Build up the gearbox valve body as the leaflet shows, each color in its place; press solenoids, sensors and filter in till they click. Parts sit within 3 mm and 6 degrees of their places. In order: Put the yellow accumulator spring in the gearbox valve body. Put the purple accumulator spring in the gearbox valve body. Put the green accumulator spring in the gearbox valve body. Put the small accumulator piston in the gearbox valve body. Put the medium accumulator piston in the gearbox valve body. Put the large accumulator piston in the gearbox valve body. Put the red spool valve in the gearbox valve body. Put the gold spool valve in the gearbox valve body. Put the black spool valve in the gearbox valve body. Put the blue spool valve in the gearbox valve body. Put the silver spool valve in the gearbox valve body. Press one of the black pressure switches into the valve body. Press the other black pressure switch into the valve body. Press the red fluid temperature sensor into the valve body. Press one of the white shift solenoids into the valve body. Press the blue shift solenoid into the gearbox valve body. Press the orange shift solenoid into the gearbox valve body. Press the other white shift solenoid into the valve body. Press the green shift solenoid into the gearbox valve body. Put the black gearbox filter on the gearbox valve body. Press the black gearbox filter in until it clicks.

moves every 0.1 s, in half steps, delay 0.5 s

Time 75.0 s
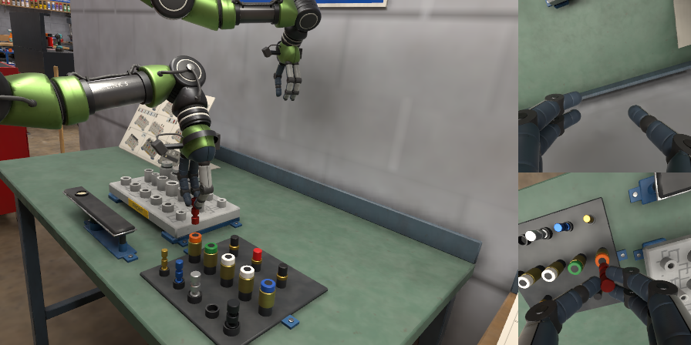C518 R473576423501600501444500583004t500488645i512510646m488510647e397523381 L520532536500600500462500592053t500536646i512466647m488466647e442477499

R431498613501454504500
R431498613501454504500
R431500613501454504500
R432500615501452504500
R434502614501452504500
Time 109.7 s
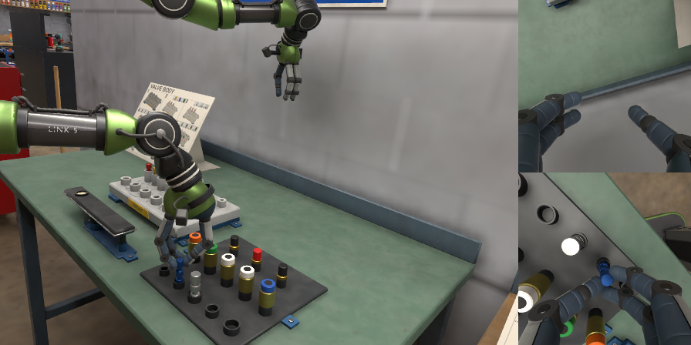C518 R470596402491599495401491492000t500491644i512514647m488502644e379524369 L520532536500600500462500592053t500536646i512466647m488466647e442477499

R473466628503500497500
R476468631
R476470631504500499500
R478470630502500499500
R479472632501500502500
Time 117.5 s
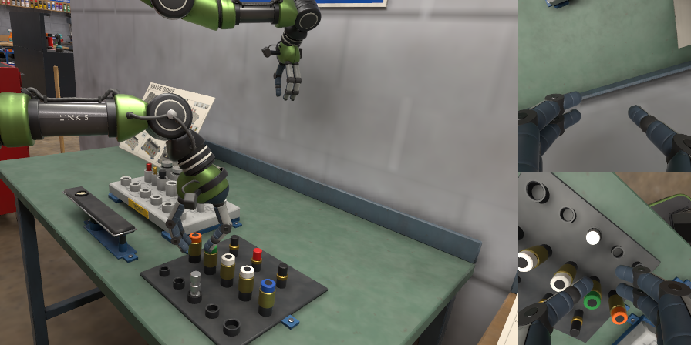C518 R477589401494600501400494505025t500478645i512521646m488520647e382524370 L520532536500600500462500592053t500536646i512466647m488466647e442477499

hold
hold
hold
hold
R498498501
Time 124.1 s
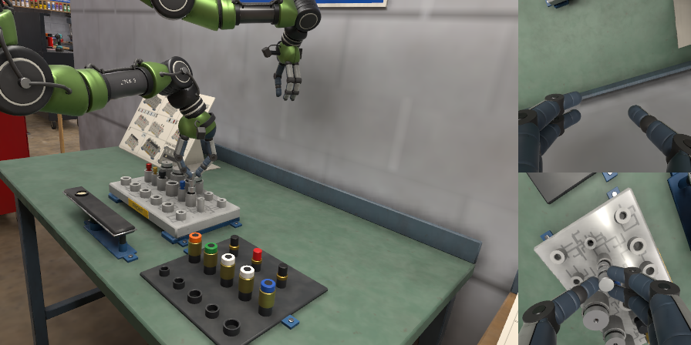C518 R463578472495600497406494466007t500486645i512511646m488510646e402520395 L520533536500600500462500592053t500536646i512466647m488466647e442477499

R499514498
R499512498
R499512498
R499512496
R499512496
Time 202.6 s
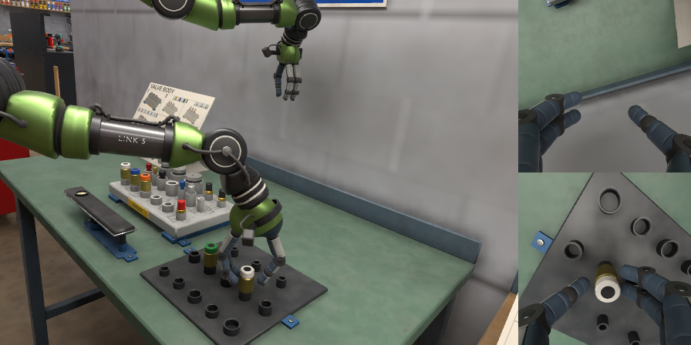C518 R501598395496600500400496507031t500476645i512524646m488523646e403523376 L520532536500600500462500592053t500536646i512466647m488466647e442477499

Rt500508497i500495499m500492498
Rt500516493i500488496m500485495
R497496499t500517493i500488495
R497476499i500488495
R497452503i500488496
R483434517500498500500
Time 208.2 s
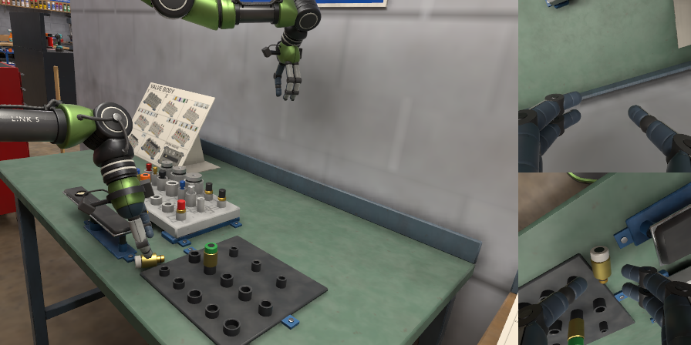C518 R449597416520595524463485591039t500471646i512527647m488527647e373522357 L520532536500600500462500592053t500536646i512466647m488466647e442477499

hold
hold
R497498499
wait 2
Rt500502500i500498500m500498500
R500502500497500499500t500505499i500497499m500497499
R500506500495500498500t500502500i500499500m500499500
R503510501492500496500i500499500m500499500
R503512501492500495500
R503512501490500497500
R501512502492500496500
R501512502
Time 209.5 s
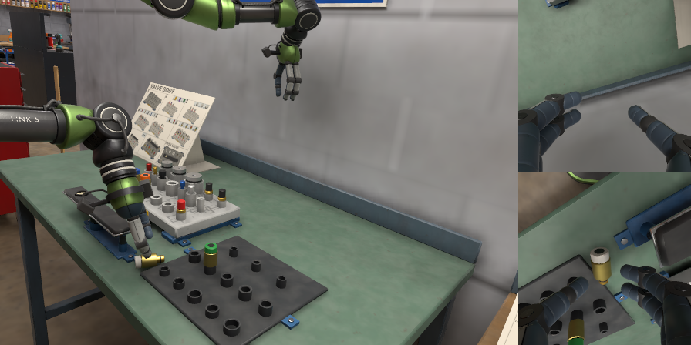C518 R449598416520595523462486592034t500474645i512526646m488525646e373522357 L520532536500600500462500592053t500536646i512466647m488466647e442477499

R497514499
R499514498
R497514499
R500514500
R498514501
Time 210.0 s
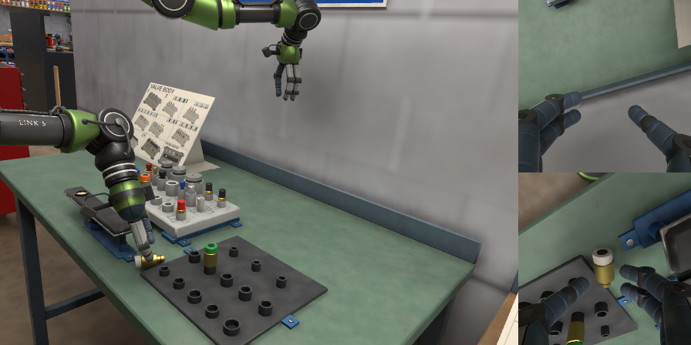C518 R450601416523596517462492592034t500474646i512525647m488525647e376523359 L520532536500600500462500592053t500536646i512466647m488466647e442477499

R497514499
R497512499
R499508498
hold
R498504501
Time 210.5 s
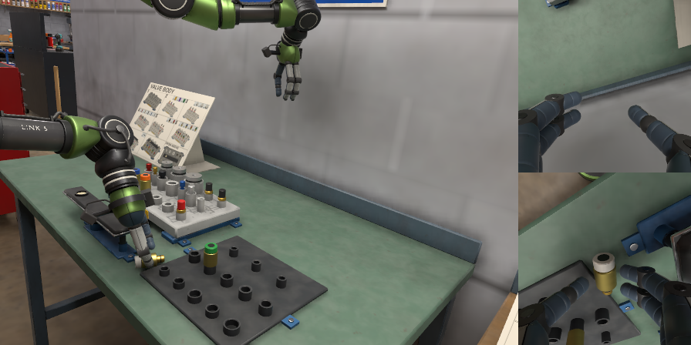C518 R450604416523596517462493592034t500474646i512525647m488525647e377523360 L520532536500600500462500592053t500536646i512466647m488466647e442477499

hold
R499500498
R499500498
hold
hold
Rt500499500
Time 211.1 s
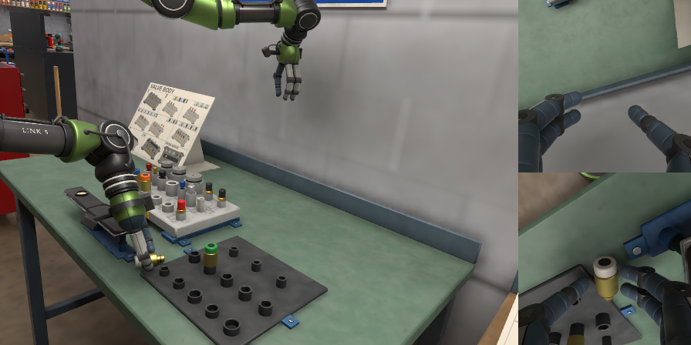C518 R450606416523596517462493592034t500474646i512525647m488525647e377523360 L520532536500600500462500592053t500536646i512466647m488466647e442477499

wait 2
R498500501
R496498501t500500501i500499500m500499500
R497498503t500504500i500495500m500495500
Rt500505500
R498500501t500506500i500495500m500495500
Rt500505500i500495500m500495500
Rt500505500i500499500m500495500
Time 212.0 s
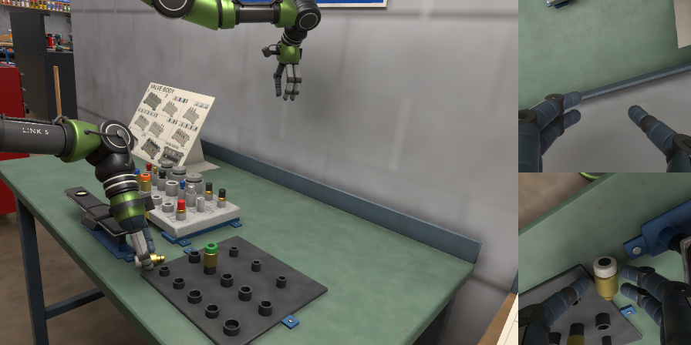C518 R450606416523596517462493592034t500474645i512525647m488525647e377523360 L520532536500600500462500592053t500536646i512466647m488466647e442477499

Rt500501500m500495500
Rt500504499i500497499m500498499
Rt500507497i500493498m500495498
Rt500512496i500490497m500493497
Rt500511496i500490497m500492497
R499494498t500511496i500490497m500492497
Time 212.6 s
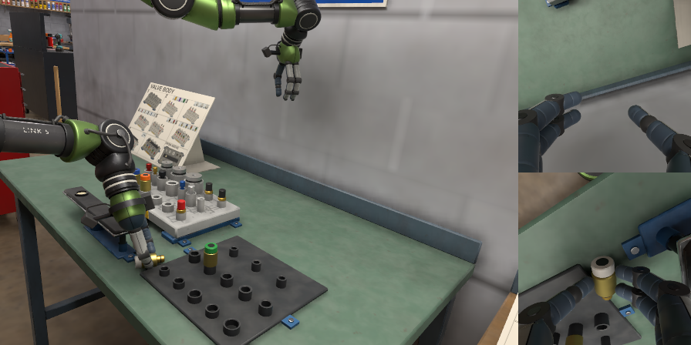C518 R450605416523596517462493592022t500480646i512520647m488519647e377523360 L520532536500600500462500592053t500536646i512466647m488466647e442477499

R497484499
R497476499i500490497
R498472501i500490497m500495499
R498470501t500500501i500496499m500499501
R500470500t500499501i500500501
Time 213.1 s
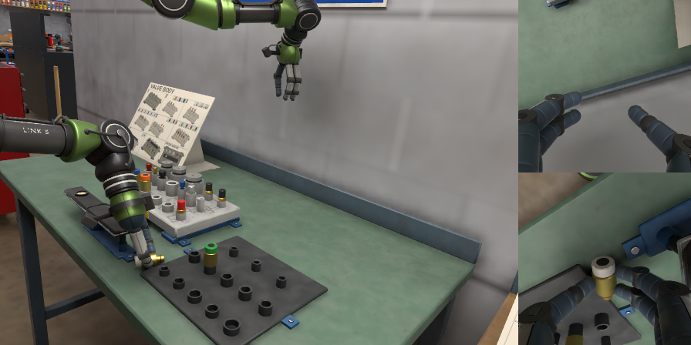C518 R450605416523596517462493592020t500482645i512520647m488518646e377523360 L520532536500600500462500592053t500536646i512466647m488466647e442477499

R497476499t500500501i500500501m500499500
Rt500499502i500500502m500498501
Ri500499502
Rt500500502i500498501
Rt500502501i500496500m500497501
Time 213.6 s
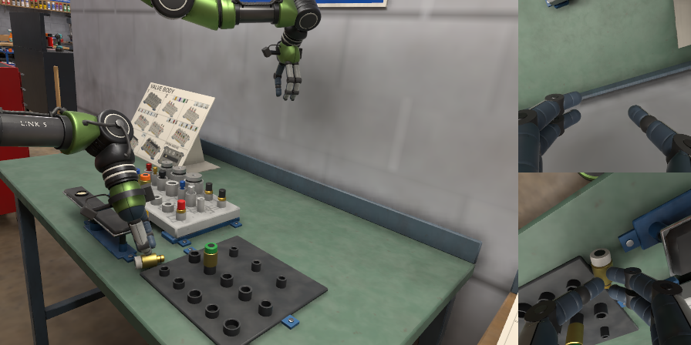C518 R450600416523596517462493592003t500490643i512510644m488511645e376523359 L520532536500600500462500592053t500536646i512466647m488466647e442477499

Rt500503501i500495500m500496501
Rt500499500i500501500m500502500
Rt500488500i500512500m500512500
Rt500482500i500518500m500518500
Rt500485500
hold
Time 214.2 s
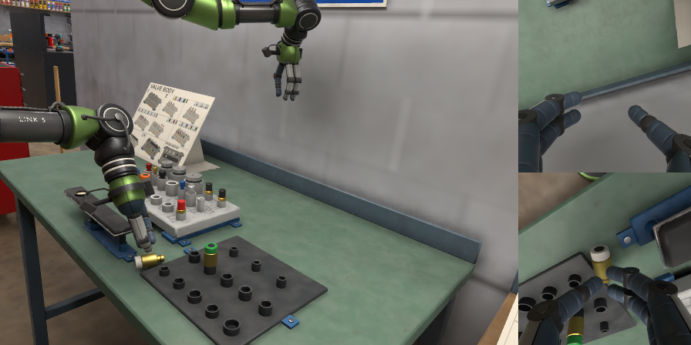C518 R450598416523596517462493592002t500490645i512510647m488509646e376523359 L520532536500600500462500592053t500536646i512466647m488466647e442477499

hold
hold
R499506498500494500500
R499514496500488500500
R499522496500486500500
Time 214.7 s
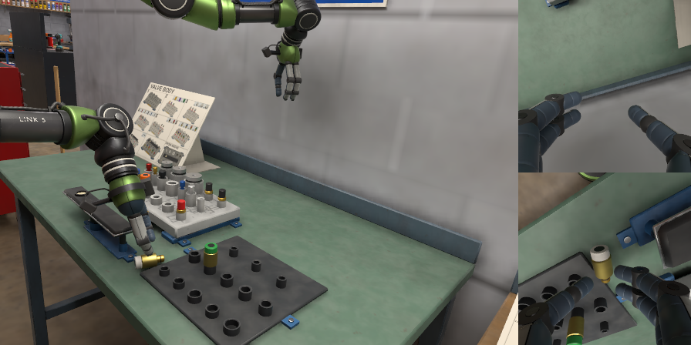C518 R450598416523596517462493592028t500476646i512522647m488522647e376523359 L520532536500600500462500592053t500536646i512466647m488466647e442477499

R497526497
R497526499
R500526500
R500520500
hold
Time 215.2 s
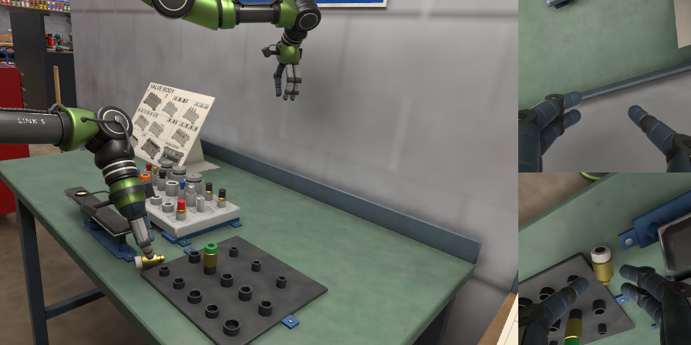C518 R450600416522596518458493591035t500473645i512525647m488525647e376523358 L520532536500600500462500592053t500536646i512466647m488466647e442477499

hold
Rt500502500i500498500m500498500
Rt500505500i500495500m500494500
hold
Rt500505500i500495500m500494500
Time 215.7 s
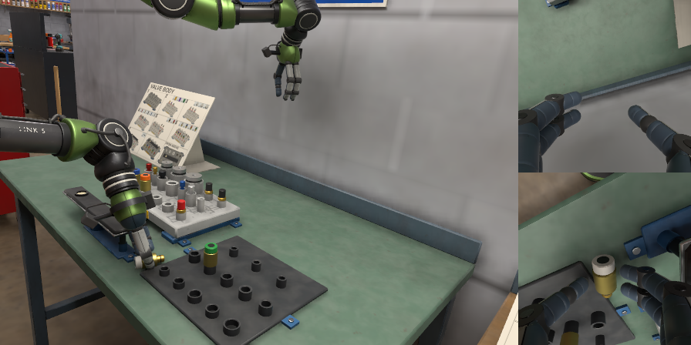C518 R450605416522596519456493589035t500473645i512525647m488525647e376523359 L520532536500600500462500592053t500536646i512466647m488466647e442477499

Rt500505500i500495500m500494500
Rt500505500i500499500m500494500
R497500499t500505500m500494500
Rt500502499i500497499m500498499
Rt500504498i500494498m500496498
R501500502
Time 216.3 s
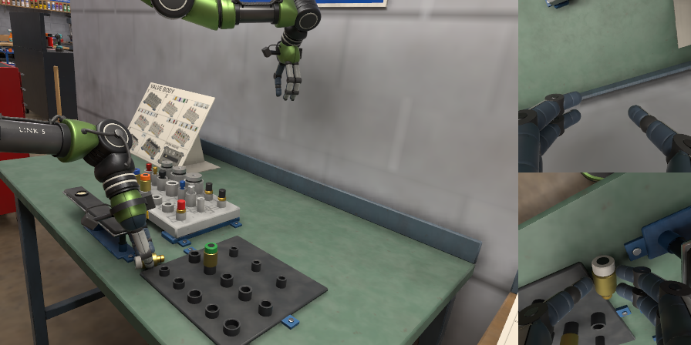C518 R450605416522596519456493589024t500479645i512521647m488519647e376523359 L520532536500600500462500592053t500536646i512466647m488466647e442477499

R504500505t500505499i500494499m500495499
R508500510500502500500t500505499m500495499
R512498515500504500500
R513500517500508500500
R513500517500510500500
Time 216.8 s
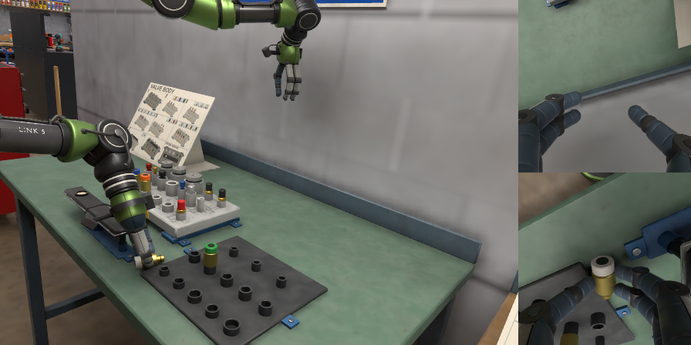C518 R450605416522596519456493589020t500481645i512519647m488517647e376523359 L520532536500600500462500592053t500536646i512466647m488466647e442477499

R509500518500518500500
R506500521500524500500
R500500522500530500500
R495500521500528500500
R492500518500524500500
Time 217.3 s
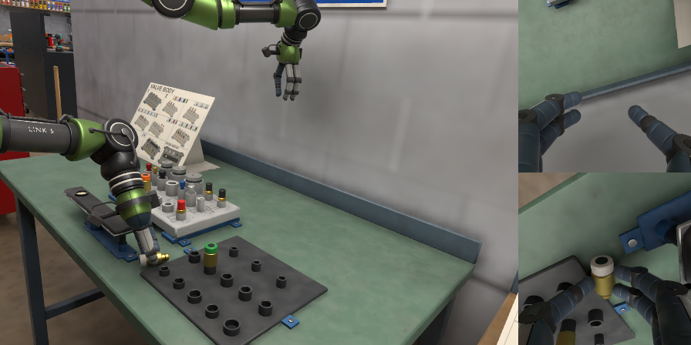C518 R452605419522596518459493591019t500481646i512519647m488516647e378523362 L520532536500600500462500592053t500536646i512466647m488466647e442476499

R492500518500518500500t500505499i500496499m500497499
R492500514500512500500t500502499i500498499m500499499
Rt500499500i500501500m500501500
Rt500498500i500502500m500502500
Rt500497500i500503500m500503500
